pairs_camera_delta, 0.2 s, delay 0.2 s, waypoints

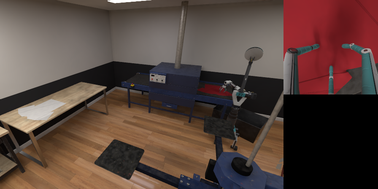R 1969 -79 3330, -3 69 72, 81 -41 43, 99, tips 0 -53 199, 45 26 200, -53 33 199. Base. Camera 2251, 0 -90 -44

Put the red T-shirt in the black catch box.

position x=+0 y=+7 z=+4 rotation rx=+0.1 ry=-0.3 rz=+0.5 grip=-41 thumb thumb_x=+0 thumb_y=+23 thumb_z=+1 index index_x=-20 index_y=-11 index_z=+0 middle middle_x=+16 middle_y=-12 middle_z=+0
